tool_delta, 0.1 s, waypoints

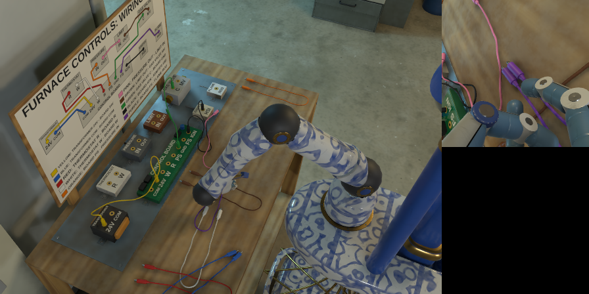R 27 1181 853, 25 64 73, -21 77 -60, 24, tips 0 28 102, 14 8 147, -14 8 146. Base. Camera 2071, 1 77 63, 100 -1 0

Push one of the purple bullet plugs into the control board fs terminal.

R501503502500500500501t500500499i501500500m500500500 B500500500
